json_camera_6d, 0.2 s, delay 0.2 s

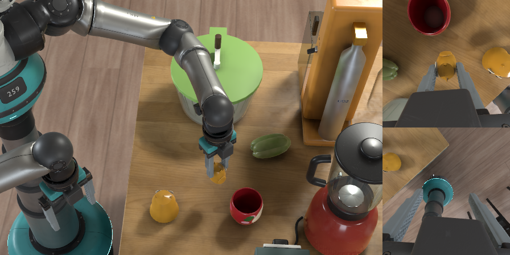R -244 174 1266, 0 58 82, -74 54 -39, 80. L 65 100 1507, 3 60 80, -82 47 -32, 33. Camera 1418, 0 -58 -82
{"right": {"position": [-0.244, 0.174, 1.266], "rotation": [0.669, 0.608, -0.427, -0.743, 0.545, -0.388], "gripper": 0.080}, "left": {"position": [0.065, 0.100, 1.507], "rotation": [0.569, 0.650, -0.504, -0.822, 0.472, -0.319], "gripper": 0.033}}

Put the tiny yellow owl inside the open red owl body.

{"right": {"position": [-0.244, 0.174, 1.266], "rotation": [0.669, 0.608, -0.427, -0.743, 0.545, -0.388], "gripper": 0.080}, "left": {"position": [0.120, 0.127, 1.464], "rotation": [0.569, 0.637, -0.520, -0.821, 0.479, -0.311], "gripper": 0.031}}
